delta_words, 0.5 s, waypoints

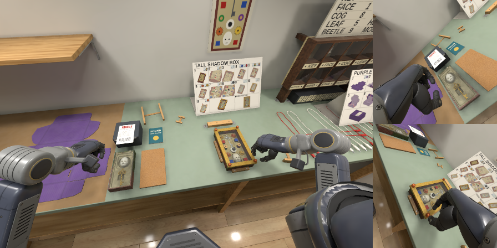R 298 529 306, -3 100 0, -68 -3 73, 8, tips 15 30 124, 15 64 125, 7 43 72, -10 40 65, -21 40 59. L -309 475 250, 0 100 0, 2 0 -100, 9, tips 18 -30 107, 18 -64 108, 7 -44 74, -10 -40 66, -22 -39 59. Base. Camera 619, 0 73 68, 100 0 0

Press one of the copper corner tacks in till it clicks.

R up 2 open 1t537521492i500537497m498514532r499504520l500499508 L right 0 open 1t500501500i500501500m500500500r500499499l500500500 B500500500
